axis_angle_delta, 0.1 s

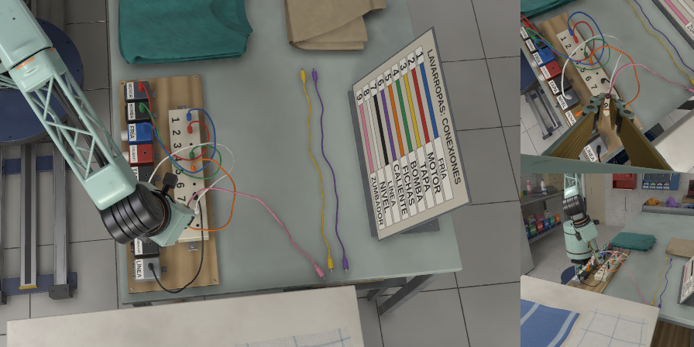R 581 -761 140, 23 26 -94, 76 -65 0, 11. Base. Camera 645 -1233 1686, 7 33 -94, 99 -11 4

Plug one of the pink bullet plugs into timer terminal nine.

position: 0.0 0.0 -1.8; rotation: -0.39 0.92 0.02 0.7; gripper: 0.0
base: 0.0 0.0 0.0
